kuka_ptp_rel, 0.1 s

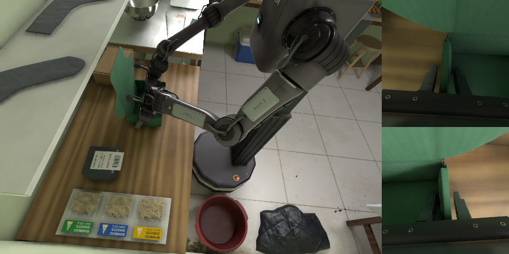R joints 37 20 -62 68 -33 -57 86, 574 -110 24, 42 -11 -90, 0 -99 12, 30. L joints 29 19 -51 70 -24 -60 68, 576 120 24, 42 10 -90, -1 -99 -12, 30. Torso joints 878. Base. Camera 395 626 824, -8 -53 -85, -100 -1 10

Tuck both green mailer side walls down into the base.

R: PTP_REL {A1 -0.01, A2 0.03, A3 0.03, A4 0.07, A5 -0.04, A6 -0.04, A7 0.03}
R: GRIP(34.0)
L: PTP_REL {A1 -0.01, A2 0.03, A3 0.02, A4 0.07, A5 -0.04, A6 -0.04, A7 0.03}
L: GRIP(34.1)
